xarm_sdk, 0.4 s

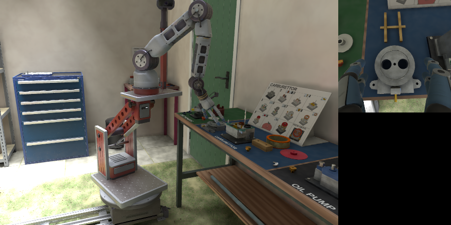R 560 257 65, 18 48 -86, 94 -35 0, 126, tips 18 -73 147, 18 73 147, -18 73 147, -18 -73 147. Base. Camera 1515 -885 473, -75 62 -25, 63 77 1
arm.set_servo_cartesian([560.2, 256.8, 65.3, -180.0, -31.0, 69.5])
arm.set_gripper_position(850)
arm.move_thumb(18.4, -72.9, 146.7)
arm.move_index(18.4, 73.2, 146.8)
arm.move_middle(-18.4, 73.2, 146.7)
arm.move_ring(-18.4, -73.0, 146.5)
base.move(0.0, 0.0, 0.0)

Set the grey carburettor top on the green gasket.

arm.set_servo_cartesian([560.5, 256.8, 53.3, -180.0, -31.0, 69.6])
arm.set_gripper_position(848)
arm.move_index(18.4, 73.3, 146.9)
arm.move_middle(-18.4, 73.1, 146.8)
arm.move_ring(-18.4, -73.1, 146.6)
base.move(0.0, -0.2, 0.0)
